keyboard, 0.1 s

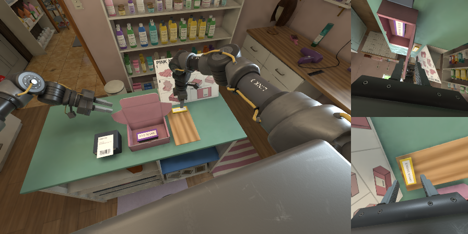R 32 640 573, 0 100 0, 21 0 -98, 56. L -312 504 418, 77 61 18, -25 3 97, 30. Base. Camera 732, 0 81 58, 100 0 0

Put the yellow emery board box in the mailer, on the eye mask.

R> f1
